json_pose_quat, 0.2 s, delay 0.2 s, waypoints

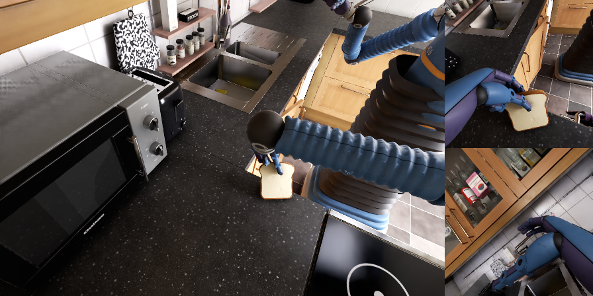R 567 -7 364, 52 84 14, 77 -54 33, 116, tips 15 -27 139, 23 111 142, 6 111 142, -11 111 137. L 503 714 78, -49 -4 -87, -63 71 32, 11, tips 15 -29 144, 23 -55 142, 6 -55 142, -9 -32 66. Camera 504 1210 645, 23 -64 -73, -91 -40 6
{"right": {"position": [0.567, -0.007, 0.364], "rotation": [0.250, -0.510, -0.410, -0.714], "gripper": 0.116, "thumb": [0.015, -0.027, 0.139], "index": [0.023, 0.111, 0.142], "middle": [0.006, 0.111, 0.142], "ring": [-0.011, 0.111, 0.137]}, "left": {"position": [0.503, 0.714, 0.078], "rotation": [0.245, 0.373, -0.892, -0.077], "gripper": 0.011, "thumb": [0.015, -0.029, 0.144], "index": [0.023, -0.055, 0.142], "middle": [0.006, -0.055, 0.142], "ring": [-0.009, -0.032, 0.066]}}

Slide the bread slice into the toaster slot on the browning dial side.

{"left": {"position": [0.537, 0.711, 0.114], "rotation": [0.251, 0.438, -0.863, 0.030], "gripper": 0.010, "index": [0.023, -0.054, 0.142], "middle": [0.006, -0.055, 0.141]}}
